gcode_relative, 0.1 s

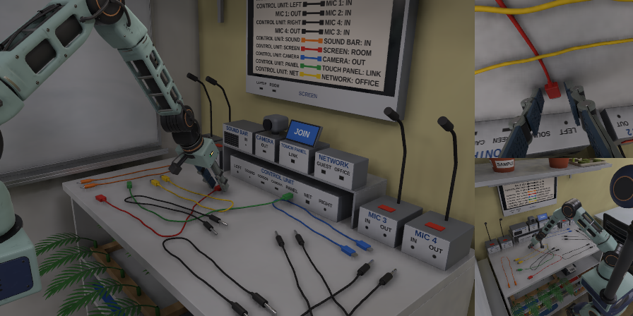R 672 237 845, 55 18 -81, -32 95 0, 36. Base. Camera -4 -707 1309, 59 74 -32, 78 -62 0

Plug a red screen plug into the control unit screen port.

G91 G1 X0.0 Y0.0 Z0.0 A0.0 B0.0 C0.0 S26.1
